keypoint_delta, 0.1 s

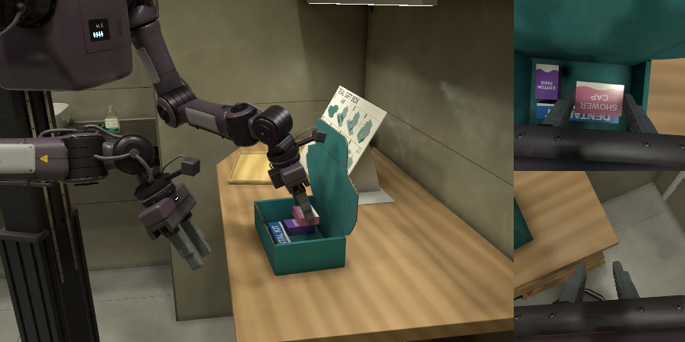R -112 418 724, 50 86 -12, -22 -1 -97, 36. L 94 443 962, 33 94 6, 17 0 -98, 65. Base. Camera 556, -1 34 94, 100 3 0

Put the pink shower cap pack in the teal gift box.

R500500500 L498536506500499506500499496 B500500500
